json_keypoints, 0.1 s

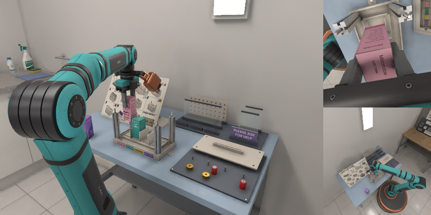R 418 100 1017, 0 0 -100, 98 -19 0, 43. Base. Camera -402 -427 1377, 85 37 -37, 40 -92 -1
{"arm": {"points": [418.0, 99.9, 1136.9, 386.9, 105.7, 1017.0, 448.6, 93.9, 1016.8]}, "base": [0.0, 0.0, 0.000]}

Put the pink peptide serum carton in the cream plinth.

{"arm": {"points": [417.8, 100.4, 1128.9, 391.6, 105.2, 1008.9, 443.6, 95.3, 1008.8]}, "base": [0.1, 0.1, 0.000]}
